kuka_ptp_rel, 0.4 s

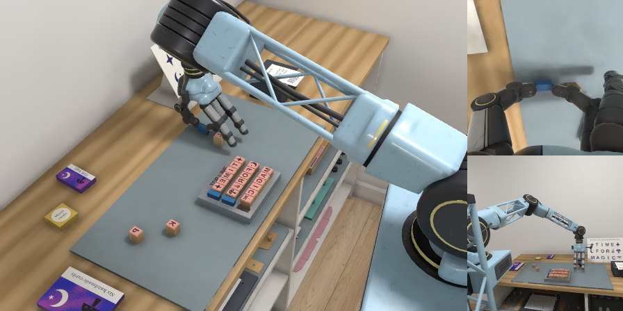R joints 11 75 -46 74 53 59 125, 685 -470 34, -10 2 -99, -98 19 10, 25, tips 0 -27 157, 30 113 166, 0 21 160, -30 113 166. Torso joints 663. Base. Camera 199 599 996, 26 -69 -67, -94 -35 0

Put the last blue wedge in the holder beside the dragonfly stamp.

PTP_REL {A1 -1.70, A2 -4.25, A3 0.87, A4 5.28, A5 -2.65, A6 -1.91, A7 -11.40}
GRIP(10.3)
SET_thumb({thumb_x 0.0, thumb_y 1.0, thumb_z -0.4})
SET_index({index_x 0.0, index_y -4.4, index_z 2.5})
SET_ring({ring_x 0.0, ring_y -3.3, ring_z 2.2})
